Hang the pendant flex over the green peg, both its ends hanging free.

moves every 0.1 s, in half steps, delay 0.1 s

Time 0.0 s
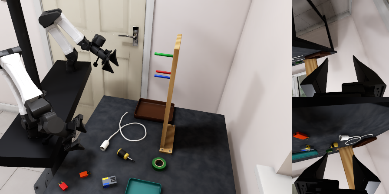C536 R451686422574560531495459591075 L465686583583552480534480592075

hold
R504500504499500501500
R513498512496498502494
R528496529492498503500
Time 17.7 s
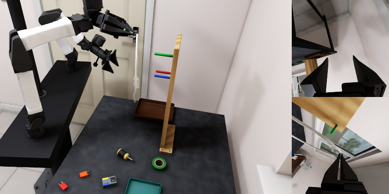C536 R506578450572500431536414537003 L465686583583552480534480592075

R515490492
R527494489
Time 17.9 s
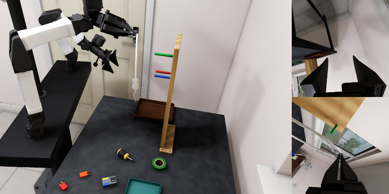C536 R506578451572500431536414537003 L465686583583552480534480592075

R541498486
R556502484
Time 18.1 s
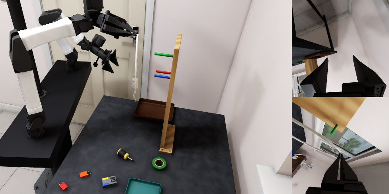C536 R507578450572500430536414537003 L465686583583552480534480592075

R570506483
R580506484
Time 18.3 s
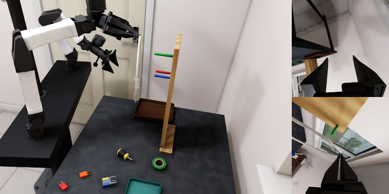C536 R510579448570500429537415536003 L465686583583552480534480592075

R584506486
R585502489
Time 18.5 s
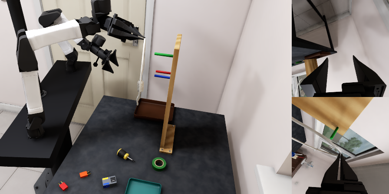C536 R515581447570501428538415536003 L465686583583552480534480592075

R582502494
R576500500504494490500
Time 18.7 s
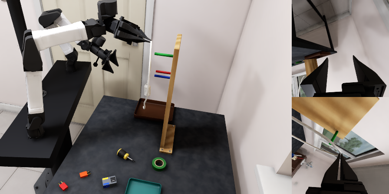C536 R521583446570501428538415536003 L465686583583552480534480592075

R568504506501496490500
R557508512500496492500
